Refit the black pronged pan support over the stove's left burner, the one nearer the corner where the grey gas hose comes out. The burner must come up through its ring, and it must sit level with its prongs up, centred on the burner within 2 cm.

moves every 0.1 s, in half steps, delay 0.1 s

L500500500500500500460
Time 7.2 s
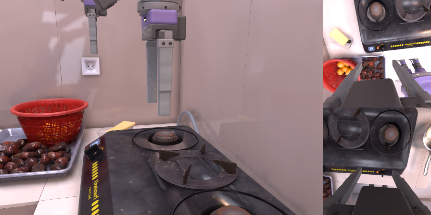C513 R498522349500600500523500403080e418475285 L449502439500600500523500403080e384467365

L513510492500504500500
L535526478500512500500
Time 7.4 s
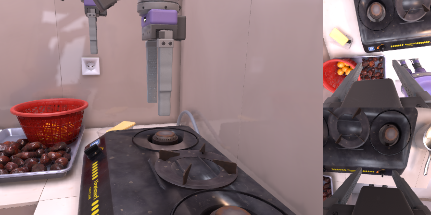C513 R498522349500600500523500403080e418475285 L449502438500600500523500403076e384467365

L555540464500518500500
L568548456500518500500
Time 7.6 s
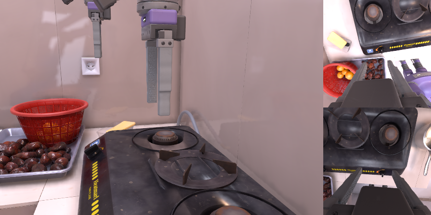C513 R498522349500600500523500403080e418475285 L454506435500600500517500401047e385467364

L573552453500518500500
L575554453500518500500
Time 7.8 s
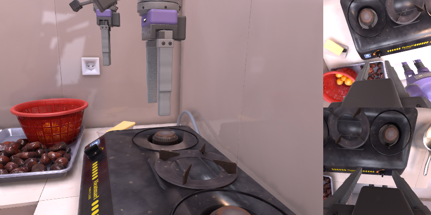C513 R498522349500600500523500403080e418475285 L462512430500600500510500401040e386467363

L575554451500520500500
L575554453500520500500
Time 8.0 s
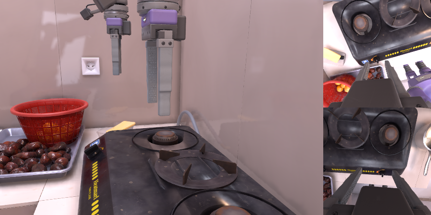C513 R498522349500600500523500403080e418475285 L470518425500600500503500400040e388468363

L573554453500518498500
L573556453500518498500
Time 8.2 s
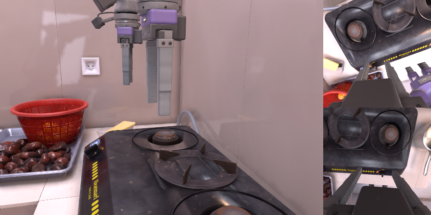C513 R498522349500600500523500403080e418475285 L478524420499600501495500400040e392469363

L571558453498518500500
L571560455498518500500
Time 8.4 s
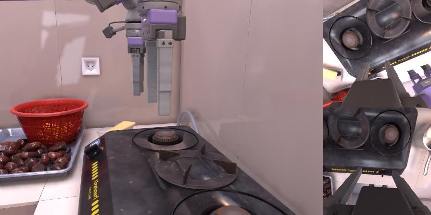C513 R498522349500600500523500403080e418475285 L486530415500600500488500401040e395471363

L568566458500518498500
L564572459500518498500
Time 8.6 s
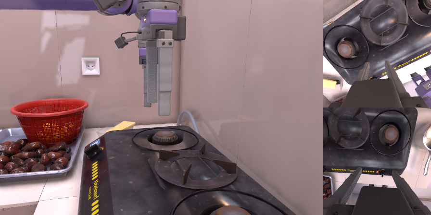C513 R498522349500600500523500403080e418475285 L494537410500600500482500402040e400474363

L555576464500518500500
L546582470500518500500
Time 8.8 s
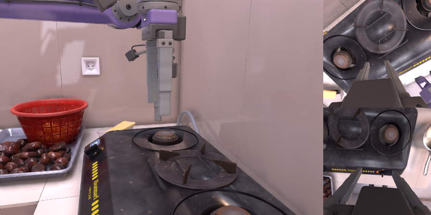C513 R498522349500600500523500403080e418475285 L501545405500600500475500403040e404476364

L533578480500518500500
L518566489500518500500
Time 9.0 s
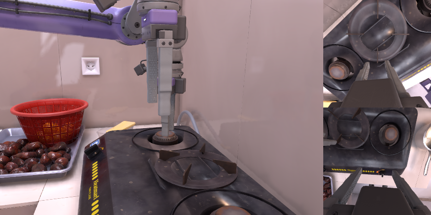C513 R498522349500600500523500403080e418475285 L505554402500600500468500405040e408479364

L507544495500514500500
L502518498
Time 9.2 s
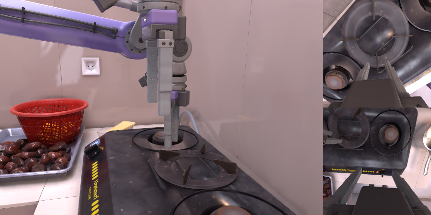C513 R498522349500600500523500403080e418475285 L507561401500600500462500407040e411481364

hold
hold
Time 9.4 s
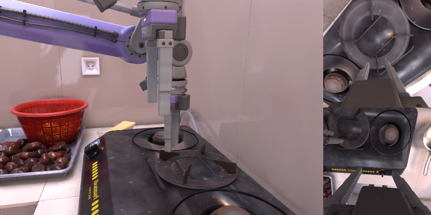C513 R498522349500600500523500403080e418475285 L507562401500600500461500408040e411482364

L502522500
L504544499
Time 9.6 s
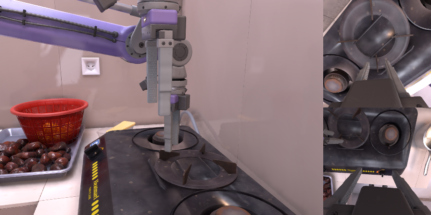C513 R498522349500600500523500403080e418475285 L507563401500600500461500408040e411482364

L504544499
L504532499
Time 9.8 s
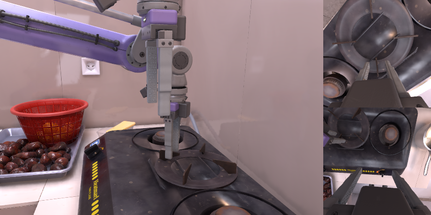C513 R498522349500600500523500403080e418475285 L507568401500600500461500408040e412483364

L502516500
L500504500
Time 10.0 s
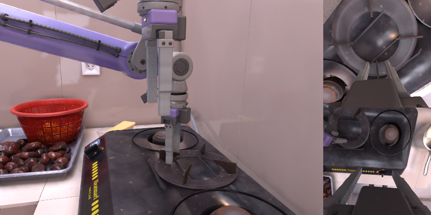C513 R498522349500600500523500403080e418475285 L508571401500600500461500408040e413483365

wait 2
L500500500500500500460
hold
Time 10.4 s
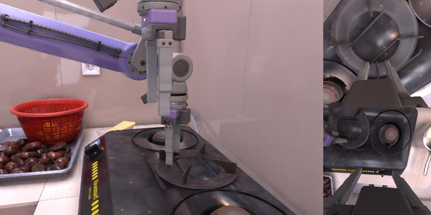C513 R498522349500600500523500403080e418475285 L508571401500600500461500408040e414484365

hold
hold
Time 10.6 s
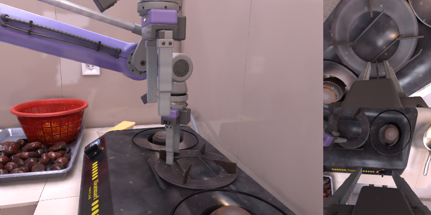C513 R498522349500600500523500403080e418475285 L508571401500600500461500408026e414484365

hold
hold
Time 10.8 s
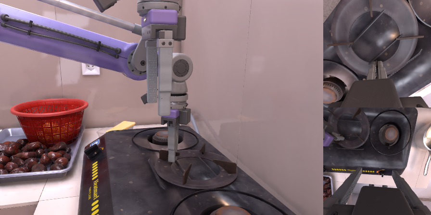C513 R498522349500600500523500403080e418475285 L508571401500600500461500408003e414484365

L500488502
L499466504
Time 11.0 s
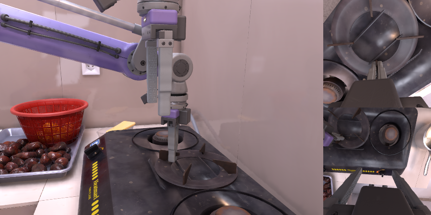C513 R498522349500600500523500403080e418475285 L508571401500600500461500408003e414484365

L492452522
L482452550
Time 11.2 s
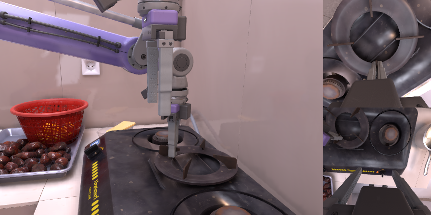C513 R498522349500600500523500403080e418475285 L507567402499600500461500408003e413483365

L474466575
L469486589
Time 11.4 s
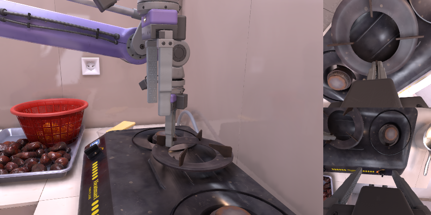C513 R498522348500600500523500403080e418475285 L505562409499600500461500408003e412483366

L467498591500500498500
L469498591
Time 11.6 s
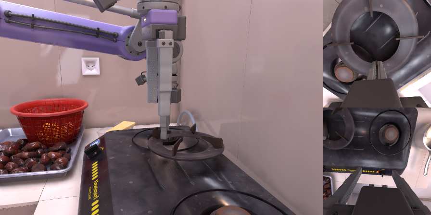C513 R498522349500600500523500403080e418475285 L501561419499600500461500408003e411483369

L469498593
L467498593
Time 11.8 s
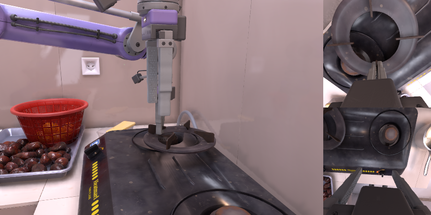C513 R498522349500600500523500403080e418475285 L499561426500600500461500408003e411484373

L467500591
L469500589
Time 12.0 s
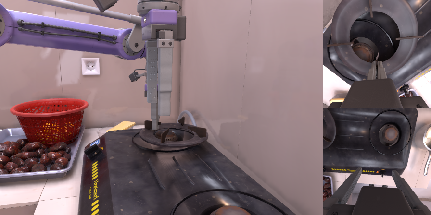C513 R498522349500600500523500403080e418475285 L494561439500600500461500408003e411486377

L474508573
L482520550
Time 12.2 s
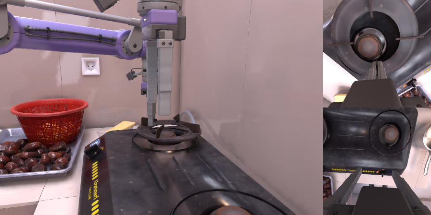C513 R498522349500600500523500403080e418475285 L491561449500600500461500408003e411489382

L491520528
L496510511
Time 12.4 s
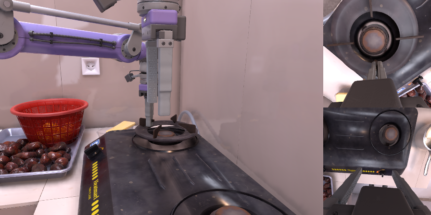C513 R498522349500600500523500403080e418475285 L490564453500600500461500408003e411491385

hold
hold
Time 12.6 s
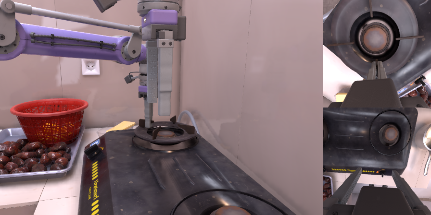C513 R498522349500600500523500403080e418475285 L489565454500600500461500408003e411492386

hold
hold
L500514498
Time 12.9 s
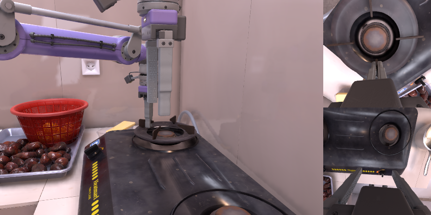C513 R498522349500600500523500403080e418475285 L489565454500600500461500408003e411492385

L498528498
L500528500
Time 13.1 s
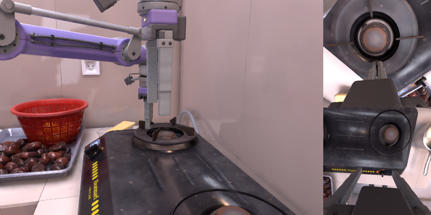C513 R498522349500600500523500403080e418475285 L489566454500600500461500408003e411492385

L500522500
hold
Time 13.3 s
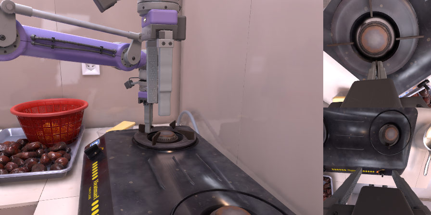C513 R498522349500600500523500403080e418475285 L489570454500600500461500408003e411492386

L500502498
hold
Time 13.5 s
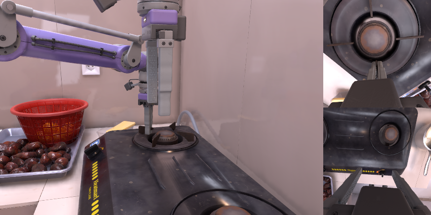C513 R498522349500600500523500403080e418475285 L489571454500600500461500408003e412492386

hold
L500502500500500500537
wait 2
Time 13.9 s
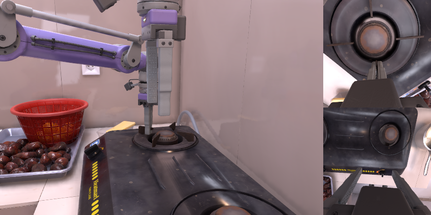C513 R498522349500600500523500403080e418475285 L489571454500600500461500408003e412492386

hold
hold
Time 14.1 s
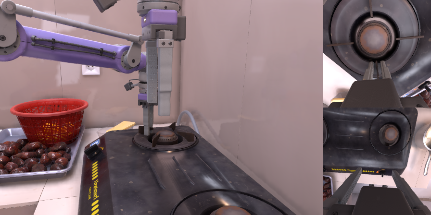C513 R498522349500600500523500403080e418475285 L489572454500600500461500408024e412493386

hold
L500494500
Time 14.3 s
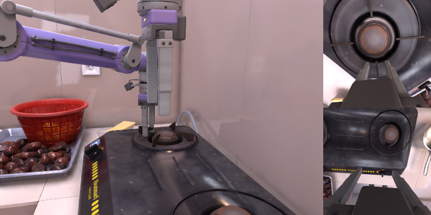C513 R498522349500600500523500403080e418475285 L489572454500600500461500408040e412492386

L500466500
L498436502
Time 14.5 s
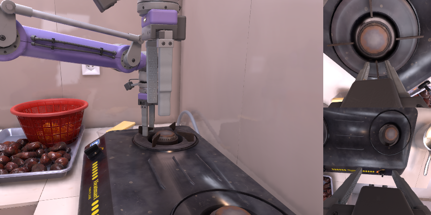C513 R498522349500600500523500403080e418475285 L489570454500600500461500408040e412492386

L485416507
L472408513
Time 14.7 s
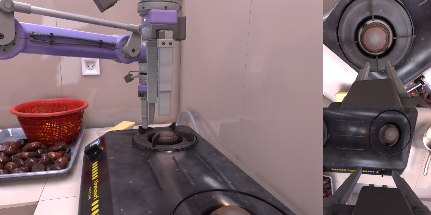C513 R498522349500600500523500403080e418475285 L488562454500600500461500408040e411492385

L464416516
L464436514
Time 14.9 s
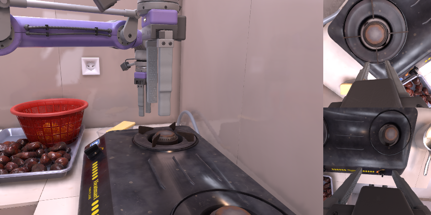C513 R498522349500600500523500403080e418475285 L485552456500600500461500408040e409490385

L477466508
L492490503
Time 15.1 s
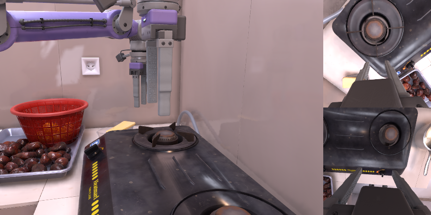C513 R498522349500600500523500403080e418475285 L481546457500600500461500408040e407488385

hold
hold
